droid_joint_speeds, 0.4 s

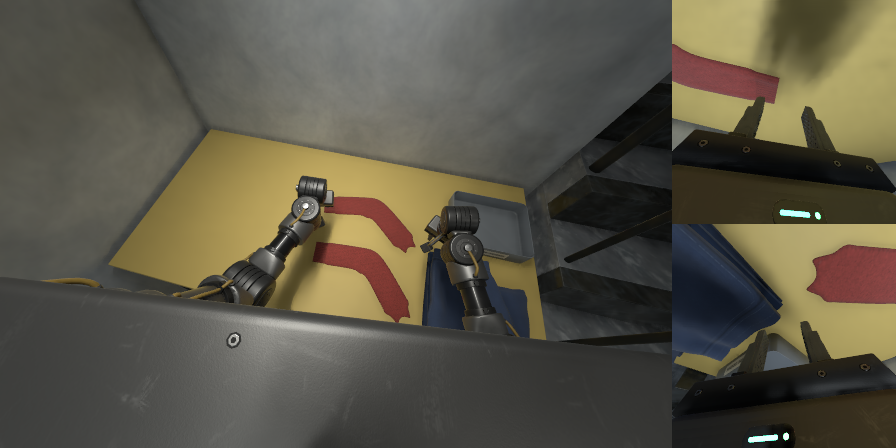R joints 7 9 -12 98 11 -95 37, 486 -290 902, 18 -13 -97, 59 81 0, 46. L joints 21 -4 -25 74 22 -73 7, 600 123 892, 40 3 -92, -7 100 0, 53. Torso joints 944. Base. Camera 113 8 1623, 49 5 -87, 11 -99 0

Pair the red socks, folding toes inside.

[0.32, -0.27, -0.19, -0.57, 0.20, 0.00, 0.41, 0.54, 0.30, -0.20, 0.06, -0.73, -0.09, 0.44, 0.14, 0.52, 0.000, 0.000, 0.000, 0.000]
